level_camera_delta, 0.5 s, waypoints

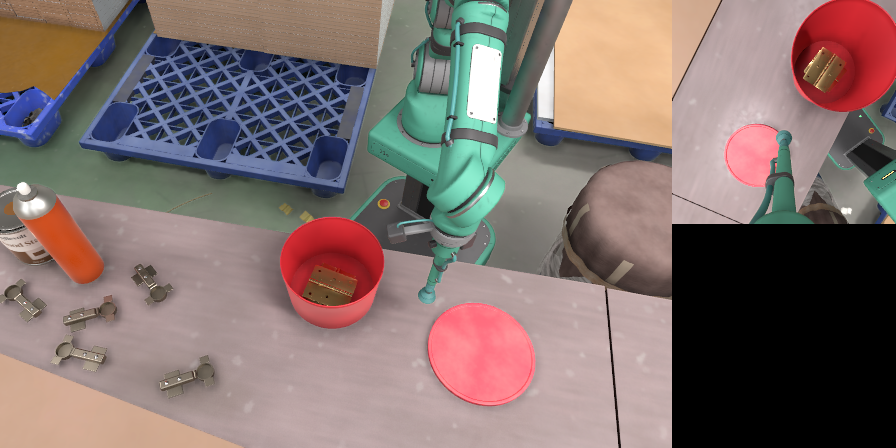R 173 865 433, -2 100 -3, -38 2 92, 40. Camera 1868, 1 82 57, 100 -1 0

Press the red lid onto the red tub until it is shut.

R618577439503476497500
